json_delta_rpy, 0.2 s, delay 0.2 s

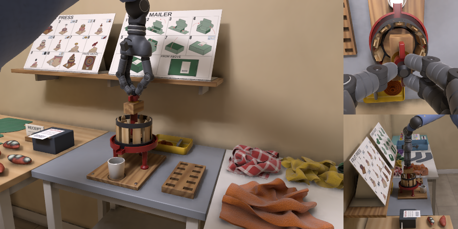R 707 -16 288, 1 6 -100, -20 98 5, 7, tips 0 -15 176, 15 14 177, -15 15 178. Base. Camera 141 -580 395, 79 56 -24, 59 -81 3

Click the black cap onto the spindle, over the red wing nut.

{"arm": {"position": {"x": 0.4, "y": 0.7, "z": 5.5}, "grip": 0.00, "thumb": {"thumb_x": 0.0, "thumb_y": -5.9, "thumb_z": 1.5}, "index": {"index_x": 0.0, "index_y": 4.0, "index_z": 1.0}, "middle": {"middle_x": 0.0, "middle_y": 5.7, "middle_z": 1.8}}}
